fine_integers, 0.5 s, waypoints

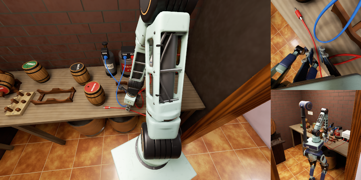R 338 -13 44, 11 13 -98, 74 -67 -1, 24. Base. Head -26 52. Camera -12 102 700, 56 -27 -78, -44 -90 0
33799,-1297,4434,-27923,-12397,-2393,2395,0,0,0,-4501,8997

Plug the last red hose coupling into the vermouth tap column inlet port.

40680,6990,9658,-25355,-14415,-4671,2789,-4,6,2,-4481,8993
